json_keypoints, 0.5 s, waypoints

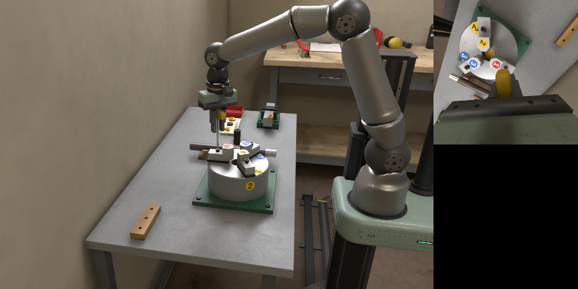R -26 -489 216, 0 0 -100, 61 -80 0, 17. Base. Camera 1021 -273 677, -88 -18 -44, -20 98 0
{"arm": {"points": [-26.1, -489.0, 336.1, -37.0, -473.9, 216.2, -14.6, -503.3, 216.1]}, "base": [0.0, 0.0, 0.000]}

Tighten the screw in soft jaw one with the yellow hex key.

{"arm": {"points": [-26.6, -488.3, 336.2, -20.9, -479.8, 216.2, -30.8, -497.3, 216.2]}, "base": [-0.1, 0.0, 0.000]}
